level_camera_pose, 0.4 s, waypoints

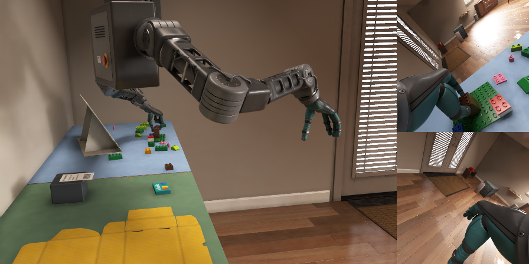R 385 315 1223, 0 100 0, 89 0 45, 96, tips 15 -12 123, 21 106 124, 4 106 125, -13 107 122. L -254 489 2159, 2 100 1, -100 2 -7, 15, tips 15 -25 124, 15 -65 126, 7 -45 63, -10 -43 56. Base. Camera 1334, -1 23 97, 100 3 0
R596579556500600500589500545096t500500500i500500500m500500500r500500500 L436622790502600501400502493015t500500500i500500500m500500500r500500500 B500500500

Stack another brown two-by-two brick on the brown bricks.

R596579555500600500589500545096 L437622790501600500400501493028t500511500i500488500m500500502r500501502
